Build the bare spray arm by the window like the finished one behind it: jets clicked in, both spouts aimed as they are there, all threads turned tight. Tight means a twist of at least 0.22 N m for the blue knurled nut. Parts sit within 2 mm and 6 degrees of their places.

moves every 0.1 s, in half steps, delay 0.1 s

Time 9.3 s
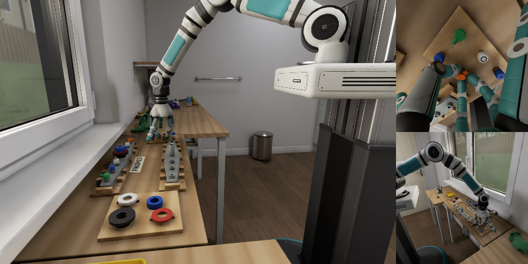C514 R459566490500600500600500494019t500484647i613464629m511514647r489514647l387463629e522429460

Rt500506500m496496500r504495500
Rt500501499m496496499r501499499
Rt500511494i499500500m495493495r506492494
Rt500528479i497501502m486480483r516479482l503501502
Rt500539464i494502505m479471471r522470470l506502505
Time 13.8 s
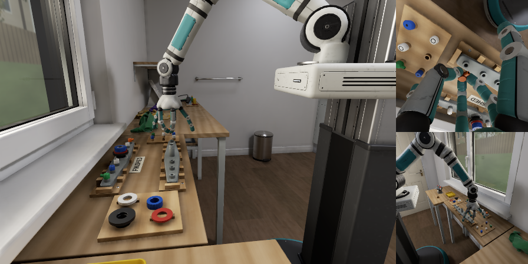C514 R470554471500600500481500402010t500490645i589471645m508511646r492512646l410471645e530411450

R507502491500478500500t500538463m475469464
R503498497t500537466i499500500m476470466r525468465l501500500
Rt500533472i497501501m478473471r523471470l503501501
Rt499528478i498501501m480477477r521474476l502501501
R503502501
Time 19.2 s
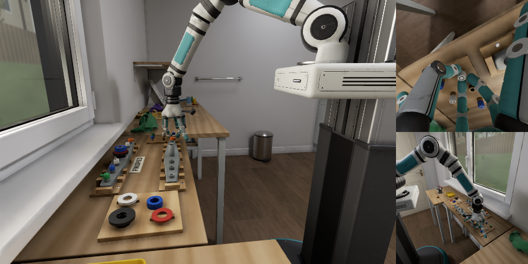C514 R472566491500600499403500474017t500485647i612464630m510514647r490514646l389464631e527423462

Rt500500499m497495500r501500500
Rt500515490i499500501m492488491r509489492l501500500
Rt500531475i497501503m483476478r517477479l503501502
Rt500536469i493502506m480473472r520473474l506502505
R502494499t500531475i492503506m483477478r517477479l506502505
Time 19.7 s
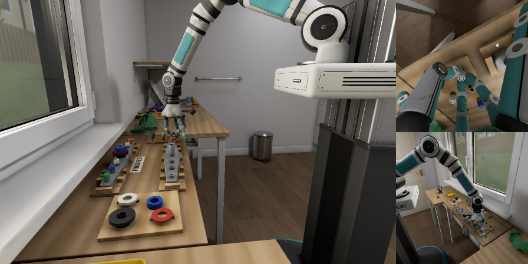C514 R472566491500600499403500474011t500488646i611464631m507510646r491511646l391465633e527423462

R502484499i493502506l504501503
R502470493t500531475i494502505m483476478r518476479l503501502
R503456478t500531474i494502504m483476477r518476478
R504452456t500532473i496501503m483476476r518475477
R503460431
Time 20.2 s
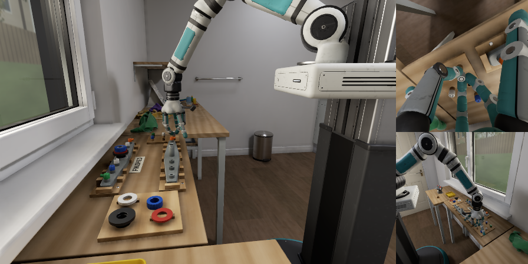C514 R472560489500600499403500474010t500489645i601467639m507510646r492512646l402468641e529418460

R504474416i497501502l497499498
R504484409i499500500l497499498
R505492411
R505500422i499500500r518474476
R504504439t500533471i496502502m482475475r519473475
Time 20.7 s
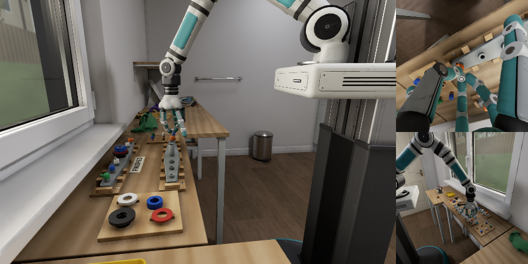C514 R473554466500600500403500474010t500489645i598468641m507510645r492512646l402468641e530409448

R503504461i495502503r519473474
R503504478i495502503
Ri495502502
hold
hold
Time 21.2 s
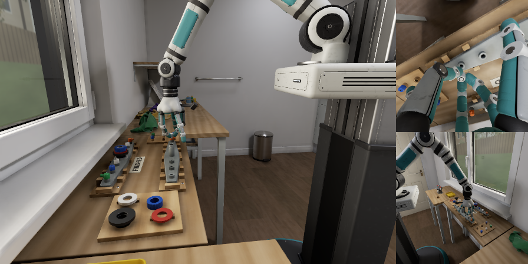C514 R473555456500600500403500474009t500489645i593470643m507510645r492512646l402468641e530409442

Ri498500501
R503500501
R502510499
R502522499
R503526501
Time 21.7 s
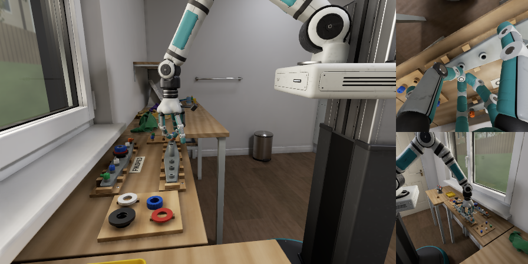C514 R473557456500600500403500474009t500489645i589471645m507510645r492512646l402468641e529409443

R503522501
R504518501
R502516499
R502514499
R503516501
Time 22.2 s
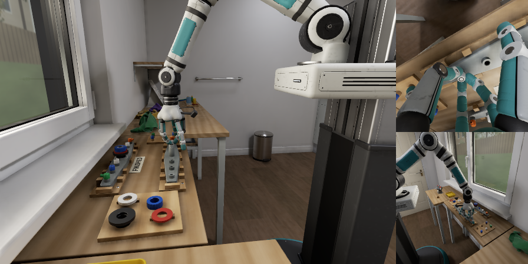C514 R473563456500600500403500474009t500489645i589471645m507510645r492512645l402468641e526413443

R503520501t500536467m480473471r520470470
R503520501t500538462m479470467r522469468
R502520499
hold
Rm479471468
hold
R503518501t500533471m482476476r519475476
R503508501t500514492m492490493r508489493l499500500
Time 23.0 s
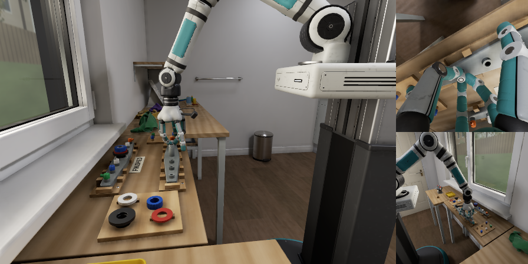C514 R473563456499600500403499474009t500489644i589471645m507509644r492511645l402468641e525414444

R503498501t500499500m500499500r500499500
R503496501500500500500m501500500r499500500
Rt500500499
Rt500500499m500500499r500500499l501500501
Rt500499499m501502499r499502499l500500501
R502486499t500494500i507498497m504507500r496506500l496499497
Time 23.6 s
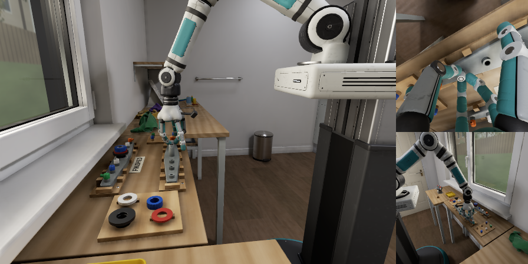C514 R473563456500600500403500474014t500486645i589471645m508511645r490513645l401468641e526413443

R501472502t500490501i515495492m506510501r494508501l492497494
R492462513i518494488m505508501r496506501l491497493
R478462529500502500500t500495501i515495489m503504501r498503501l493497494
R459474552500506500500t500499501m501501501l491497492
R441486574500510500500i507498494
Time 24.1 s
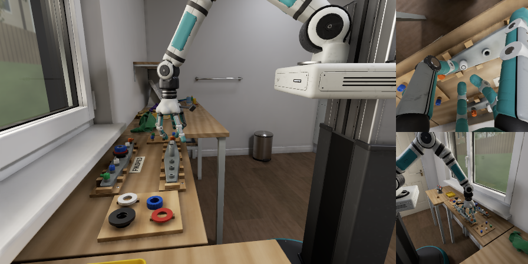C514 R471556459500600500403500475033t500476646i604466637m514519646r486520646l395466637e528410444

R434496583500512500500
R434502583500512500500i507498494l494498495
R439512579500510500500i504499496l497499498
R444520570503508501500i503499497l496499496
R460520550503506501500
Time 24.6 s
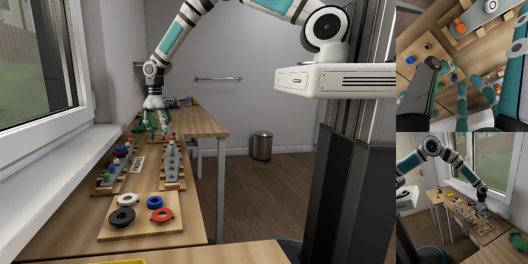C514 R453556480501600499401500485033t500476647i611464630m514520647r485520646l389464631e523423454

R478518529501504502500
R492510513
Rl498499498
hold
hold
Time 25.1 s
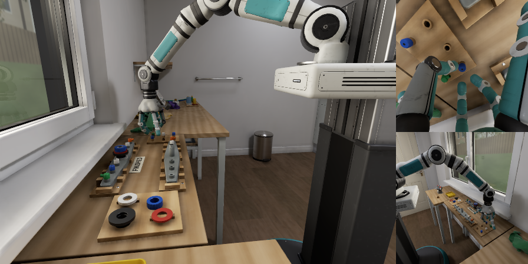C514 R446560488500600500401500488033t500476647i612463629m514520647r485520646l390464632e520432458

Rl496499496
R502500499t500502500m499499500l497499497
R502514499t500505500m497496500r502497500
R504530499t500505500
R504530499t500505500m497496500r503497500
R502520499t500505500m497496500r503497500
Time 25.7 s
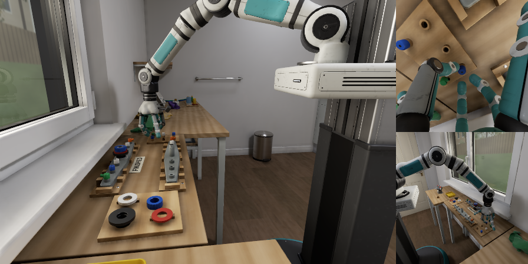C514 R447563488500600500401500488027t500480647i612463629m512517647r487518646l390464632e519435458

Rt500505500m497496500r503497500
Rt500505500m497496500r502496500
R502498499t500505500m497495500r502496500
Rt500505500m497495500r502496500
Rt500500499m500499499r503496500
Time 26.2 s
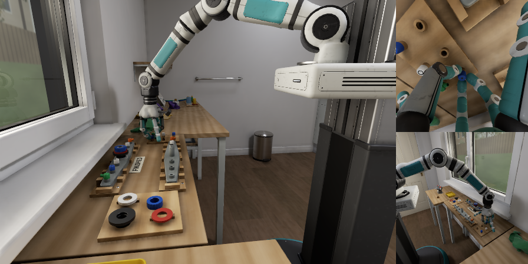C514 R447566488500600500401500488015t500486647i612463629m509512647r490514646l390464632e518436458

Rt500502499m498498499r501500500
Rt500519488i498501502m490486489r509488491l499500499
Rt500534474i494502505m481475478r516478480l501501501
R502496499t500534472m481473476r517476478l505502504
R502484499i494502505l506502505
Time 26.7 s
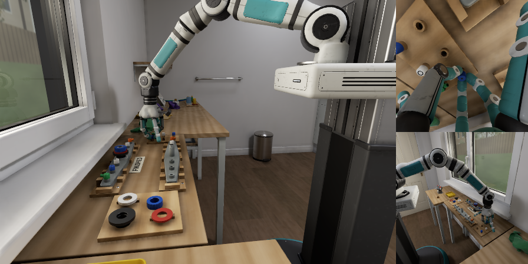C514 R447566488500600500401500488011t500488646i611464631m508511647r492512646l391465633e518437458

R504470499t500532474i494502505m482474477l505502504
R512448485i494502505l503501502
R520428467i494502504
R535432443i494502504l501500500
R548448424t500533472i494502504m481473475r518475477
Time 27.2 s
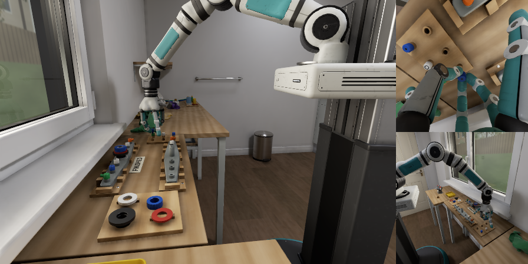C514 R449555485499600500401499488010t500489646i602467638m507511647r492512646l401468641e522426456

R554466413i493502504
R558482410t500536467m479470470r519472472
R559496409t500533472i495502503m481473475r517474477l496499497
R558506410t500531475i496502502m482474477r516476479
R553518416t500533472m481473475r517475476
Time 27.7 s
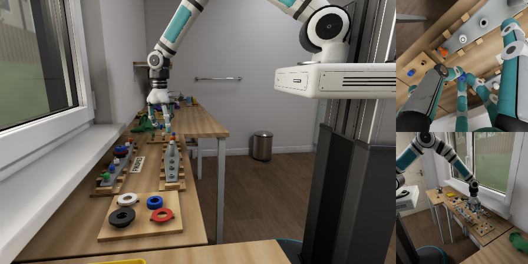C514 R464548461499600501401499488010t500489646i593470643m507511646r492512646l405469643e530409443

R548528426t500531475m482474477r517476479
R535528450i498500501l495498497
R520524474
R509514490t500532474r517475478
Rt500531475r516476478
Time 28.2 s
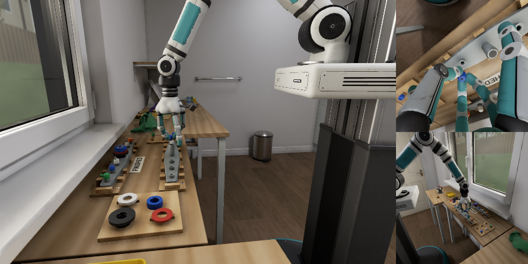C514 R474554444500600501401500488010t500489646i590471645m507511647r492512646l403469642e530406436

R503498501
hold
R503500501
R503510501
R504522501
R504526501
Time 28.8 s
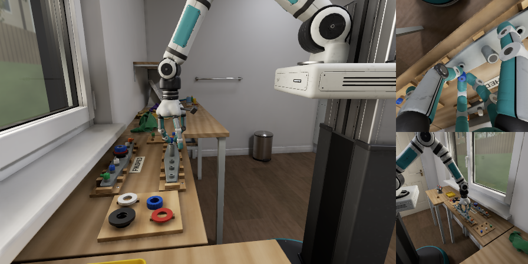C514 R475557444500600500401500488010t500489646i589471646m507511647r492512646l401468641e529407436

R503520501
R503518501
R501516502
R500516500
R502516499
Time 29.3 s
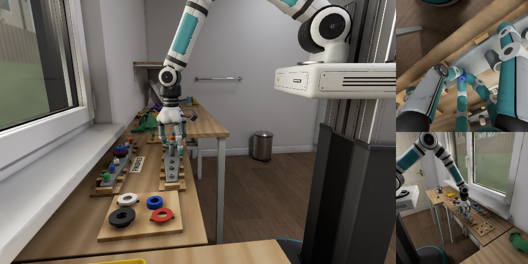C514 R475562444500600500401500488010t500489646i589471646m507511646r492512646l401468641e526412436

R503518501t500535470m481472473r518473475
R503520501t500538464m478469469r521472472
R503520501t500541459m477467465r522469468
hold
hold
R503508501t500526481m486480484r514481485
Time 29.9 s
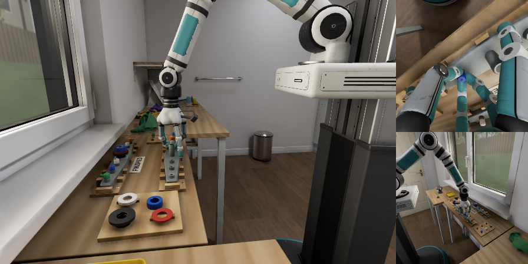C514 R475563443499600500401499488009t500489645i589471646m507510646r492511645l401468641e525412436

R503498501499500498500t500503499m498498499r502498499l499500500
R503498501t500499500m500501500r500501500
R503498501
Rt500500499m500500499r500500499
R503498501t500500499m500500499r500500499l501500501
R503486501t500497499m502503499r498503499
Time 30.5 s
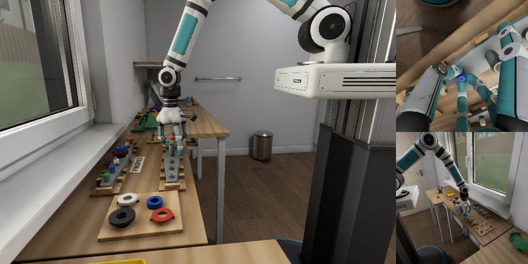C514 R475563444500600500401500488014t500486646i589471646m508512647r491513646l401468640e526412436

R501474504t500490499i512496493m506507499r494508500l494498495
R497466516500496500500t500487500i513496492m507509500r493509501l490497492
R493464534500490500500t500492501i513496492m505506501r496506502l491497493
R485472560500474500500i513496491r499502501
R477482584500456500500i511497492r501499501
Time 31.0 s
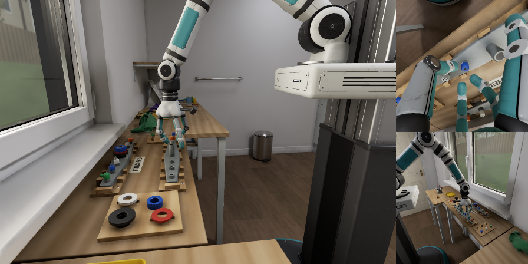C514 R474557446500600500401500486032t500476646i599468640m513519646r485520646l398467638e529408438

R474492596500448500500i509497493l496499496
R475496598500446500500l496499496
R475500598500444500500
R475502598501444502500i502499498l498499498
R473506598501444502500
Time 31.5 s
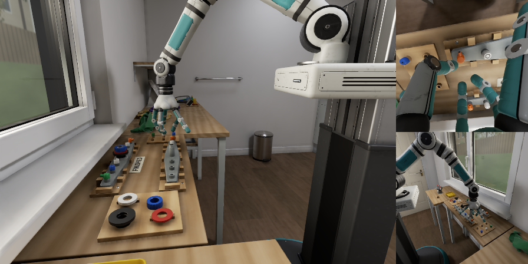C514 R466554472501600499420500440034t500475647i611464631m515520646r486520647l393465634e528413451

R474508596502446499500
R478514588502452499500i501500499
R480518577501460502500
R487516553501476502500
R492512530503490501500
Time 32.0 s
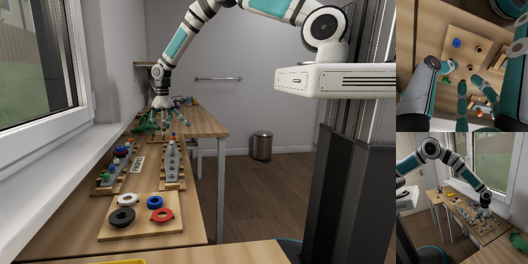C514 R459558498501600499457500410034t500475647i612464630m515520646r486520647l393465635e525426463

R498506511i502499498
hold
R502498499
Ri501500499
R502500499t500502500m499499500r501498500l494498494
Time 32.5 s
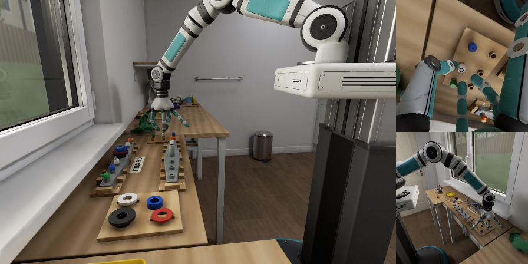C514 R458560502500600500461500408034t500475647i613463629m515520646r486520647l393465635e525429465

R500516500t500505500m497496500r503495500
R500530500
R500528500t500505500m497496500r503495500
R500518500t500505500m497496500r504495499
Rt500505500m497496500r504495499
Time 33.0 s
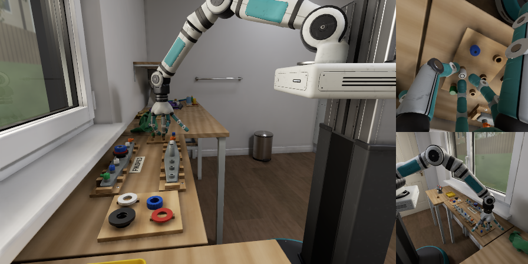C514 R457565502500600500461500408024t500481647i611464631m512516647r489515647l392465633e523433466

R504502499t500505500m497496500r504495500
Rt500505500m497496500r503496500
Rt500505500m497495500r500500499
Rt500500499m497495500r500500499
Rt500517489i500500499m491487490r511485490l497499497
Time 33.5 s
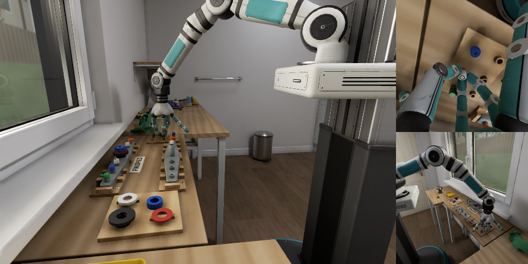C514 R457566502500600500461500408014t500486648i611464631m509512648r491512647l392465633e523434466

Rt500530476i497501503m484477479r518475479l501500500
Rt500532474i494502505m482476476r519474477l503501503
Ri494502505m483477478l505502504
R502492499i494502505l504501503
R502480499i494502504l504501503
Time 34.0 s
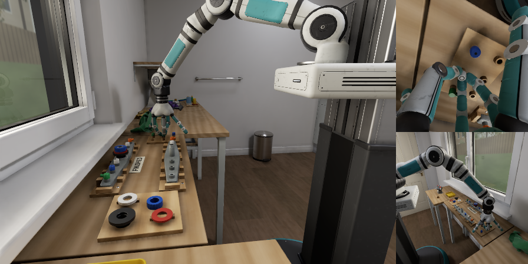C514 R457566502500600500461500408010t500488645i605466636m508510646r493510646l396466637e523434466

R504462492m483477478l504501503
R507444476
R509434454t500530476i495501503l501501501
R516440431i494502504
R520454417t500532474m481476476r519473476
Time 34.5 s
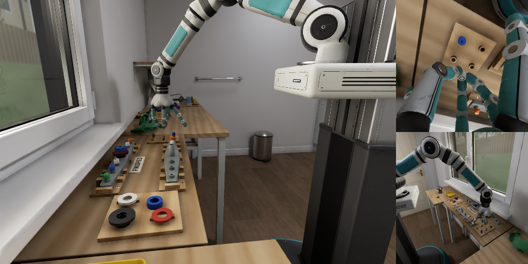C514 R459555497500600500461500408010t500488645i599468640m508510646r493510646l400468640e526424462

R521466408
R524474405t500533473r519473475
R524480405t500530476m483477478r518475478
R524486405r518475477
R523492403
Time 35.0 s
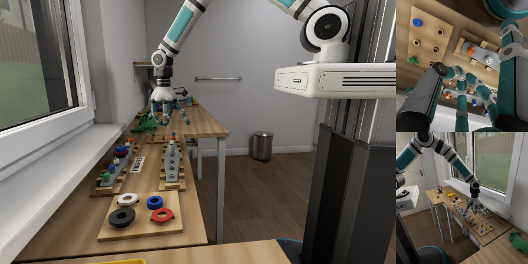C514 R465546469500600501460501408010t500488645i593470644m507510646r493510646l400468640e531409448

R523496403
R523498403
R523502403
R523506403
R524512405
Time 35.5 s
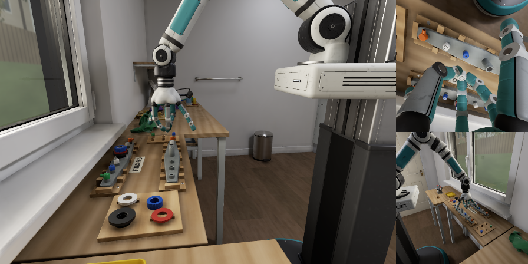C514 R471546441500600501460501408010t500488645i593470644m507510646r493510646l400468640e534403435

R525516407i501500499m482477477r518474477
R522520412498500501500t500532474m481476476r519473476
R520528419t500530476i500500499m482477477r518475477
R516530437t500531476i498500501r518474477
R512524462t500530476i497501501r518475477
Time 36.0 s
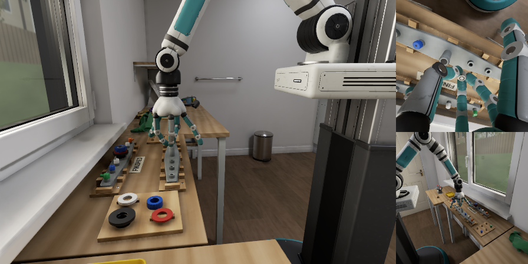C514 R477552417500600501460501408009t500488645i593470643m507510646r492510646l400468640e533403422

R507514483t500531476i496501502m482477477r518474477
Rt500530476r518475477
R503500501
R503498501
hold
R503504501
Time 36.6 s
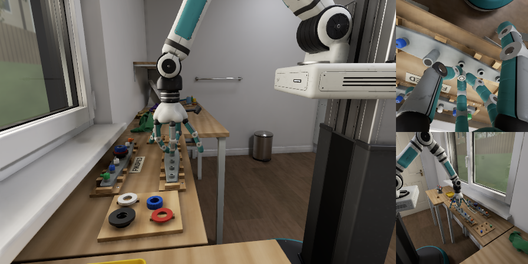C514 R478555413500600500460500408009t500488645i589471645m507510646r492510646l400468640e531405419

R501516504
R501524504
R501522502
R503520501
R503516501
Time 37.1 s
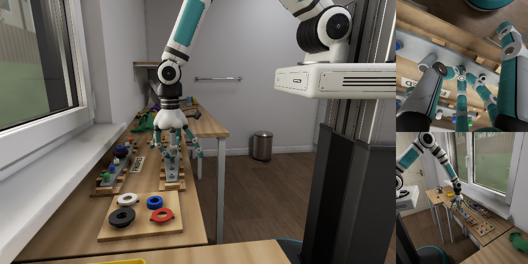C514 R478560413500600500460500408009t500488645i589471645m507510646r492510646l400468640e528408419

R503516501
R503516501
R503516501t499532474m481476476r519474476
R503520501t499535470m479474472r520471472
R503522501t500538463m479471469r523469467
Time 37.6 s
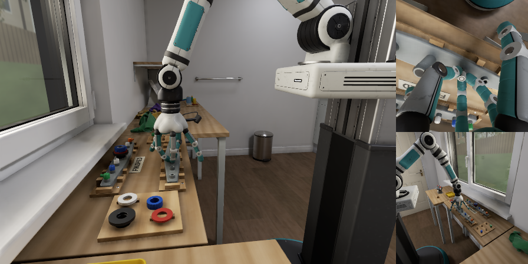C514 R478563413499600500460500408009t500488645i589471645m507510645r493510646l400468640e526411418

Rt500540461m478470467r524468465
hold
R503518501499500498500
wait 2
R503508501t500525482m486481485r514480484
R503498501t500503499m498498499r502498499
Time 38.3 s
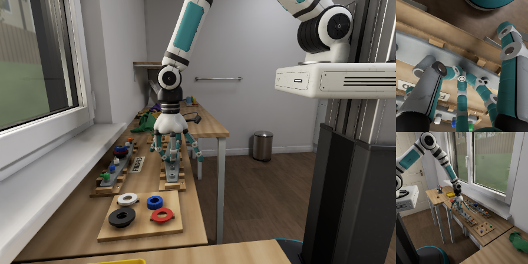C514 R478563413500600500460500408009t500488645i589471645m507509645r493510645l400468640e526411418

R503496501t500499500m500500499r501500500
Rm500500499r500500499
Rt500500499m500500499r500500499
R503496503t500500499m500500499r500500499
R503486501t500497499m502503499r498503499
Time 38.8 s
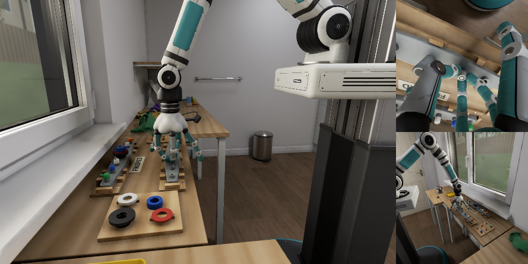C514 R478563413500600500460500408014t500485646i589471645m509511646r492512646l400468640e526410418

R501472504t500491500i511496494m505508500r494509500l494498495
R502452516500502500500t500489500i515495491m506509501r493509500l491497493
R499438534500508500500t500493501i515495491m504506501r495506501l493497495
R498442560500516500500t500498501i512496491m502503501
R496456584500524500500t500501501i510497492l495498496
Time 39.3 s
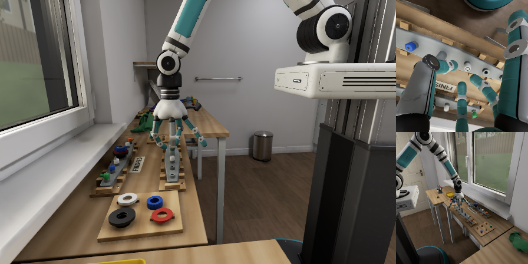C514 R478551418500600500456500410034t500474646i604466637m514519646r486520646l394466635e532404421

R493470596500528500500i505499496l494498494
R493480600500530500500l494498495
R493488602500530500500i503499497
R493492602500530500500
R493496602500530500500i502499498
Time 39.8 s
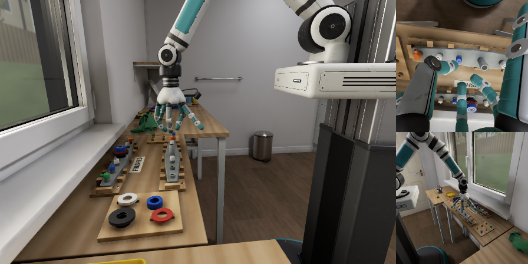C514 R475545445500600499433499425034t500475647i611464631m514520646r485520646l387463629e536401434

R493500602502530499500i503499497
R493504600502530499500
R493506600503530501500
R494512599501530502500
R494516599500530500500
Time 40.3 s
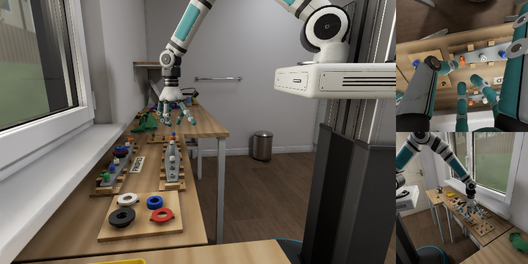C514 R473546473500600500415500448034t500475647i611464631m514520646r485520646l387463629e534405448

R492522598502530499500
R493530594502530499500
R496538584501524502500
R497540569501518502500
R499532545
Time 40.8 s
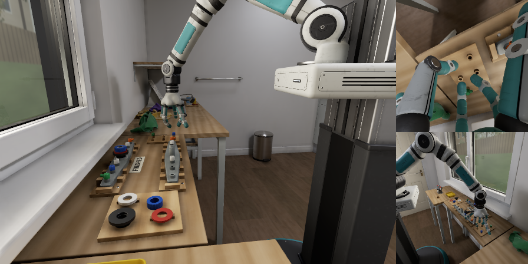C514 R470555499500600499404500472034t500475647i611464631m514520646r485520646l387463629e531417463

R500524523
R501512510
hold
R501498497502502499500
R501498497
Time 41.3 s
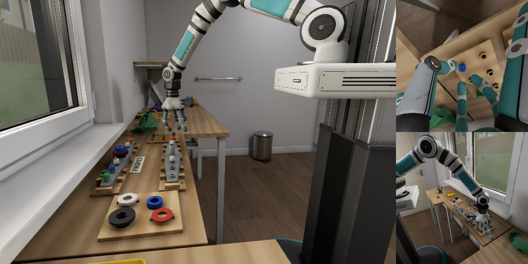C514 R470560504500600500403500474034t500475647i611464631m514520646r485520646l387463629e530423467

hold
R502500499t500502500m499499500r501499500
R502514499t500505500m497496500r503497500
R504530499t500505500
R504528499t500505500m497496500r503496500
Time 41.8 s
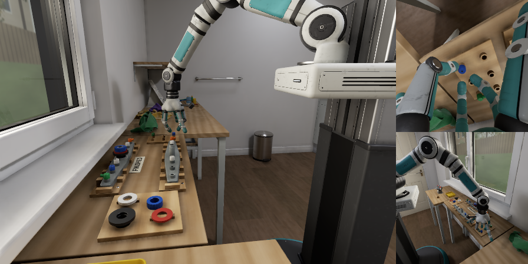C514 R470562504500600500403500475029t500478647i611464631m513518647r487518646l387463629e529424467

R502518499t500505500m497496500r503496500
R502508499t500505500m497496500r503496500
Rt500505500m497496500r503496500
Rt500505500m497496500r503496500
Rt500505500m497496500r503496500
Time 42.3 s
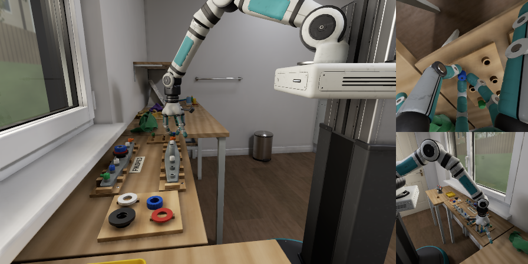C514 R470566504500600500403500475016t500486647i611464631m509513647r490513647l387463629e527427468

Rt500501499m499499499r500499499
Rt500518488i499500500m490486490r510487490l502501502
Rt500533472i497501502m481475476r518475477l505502504
Rt500541458i495502505m477468464r523468465l506502505
R502496499t500539460i495502504m477469465r523469466l506502505
